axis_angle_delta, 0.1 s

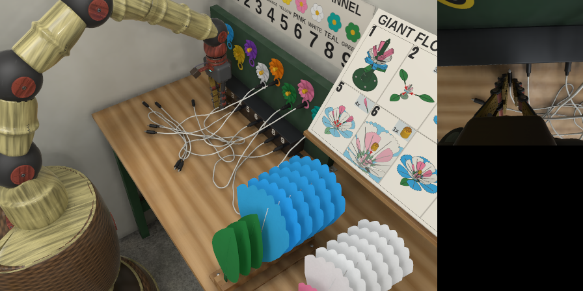R 679 139 36, 5 0 -100, 8 -100 1, 10. Camera 179 -831 919, 32 63 -71, 88 -48 -4

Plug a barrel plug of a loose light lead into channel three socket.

position: 0.6 0.1 0.0; rotation: -0.19 0.96 0.19 0.1; gripper: 0.0
